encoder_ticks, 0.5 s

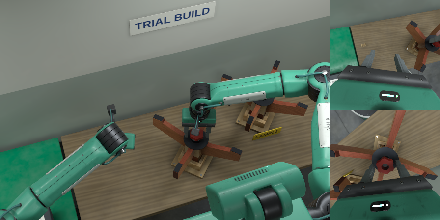R joints 100 28 -110 101 -83 74 -89, 565 -90 979, -1 0 -100, 34 94 -1, 62. L joints 73 52 -67 125 -115 85 47, 559 188 1071, 46 -17 -87, -37 -93 -2, 58. Torso joints 672. Base. Camera -244 327 2368, 55 -20 -81, -32 -95 2
3191,2364,799,3199,1103,2890,1032,62,2883,2643,1290,3475,738,3010,2580,58,672,0,0,2048

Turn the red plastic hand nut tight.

3184,2366,806,3199,1100,2896,924,37,2883,2643,1290,3475,738,3011,2580,58,672,0,0,2048
